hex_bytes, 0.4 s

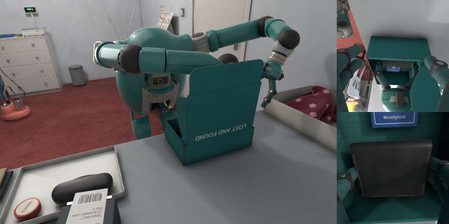R 181 404 651, -1 100 1, -33 -1 94, 103, tips 0 -62 146, 12 58 147, -12 58 147. L 317 323 724, -46 87 -17, 35 0 -94, 96, tips 0 58 146, 12 -56 147, -12 -56 147. Base. Camera 1238, -2 46 89, 100 4 0

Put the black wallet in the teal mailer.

7FE8019808008008004D58008008008008008008008008008008008008008008003D6800800800800800800800800800800800800
